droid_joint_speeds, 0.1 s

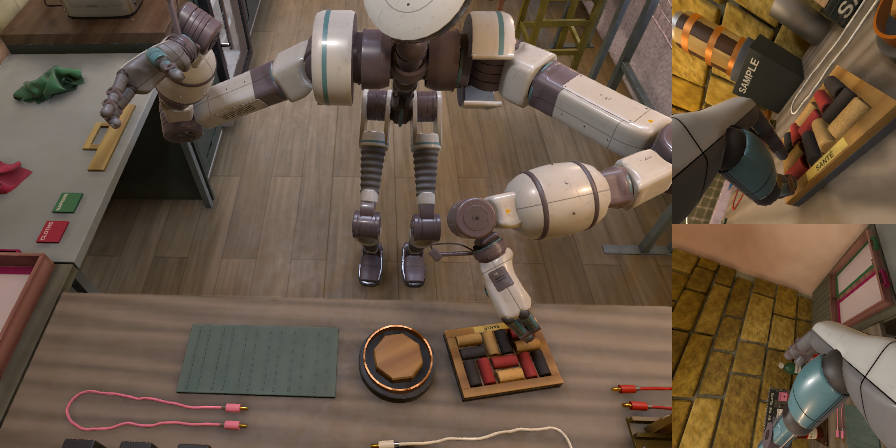R joints 40 63 54 143 53 -83 144, 526 -485 455, 92 37 15, 40 -86 -32, 119, tips 21 -14 152, 30 130 154, 6 130 155. L joints 130 48 -98 123 36 -109 77, 728 248 55, 9 51 -85, -94 -24 -24, 13, tips 21 -35 153, 23 -81 155, 9 -55 85. Torso joints 287. Base. Camera 1211 -49 981, -61 -9 -78, -10 99 -4

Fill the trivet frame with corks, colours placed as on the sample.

[0.00, 0.00, 0.01, 0.00, 0.00, 0.00, 0.00, 0.00, 0.000, 0.000, 0.000, 0.000, 0.000, 0.000, 0.000, 0.000, 0.000, 0.26, 0.10, -0.03, 0.10, 0.16, 0.13, -0.16, 0.89, 0.000, 0.000, 0.000, 0.000, 0.000, 0.000, 0.000, -0.003, 0.013, 0.000, 0.000, 0.000, 0.00]
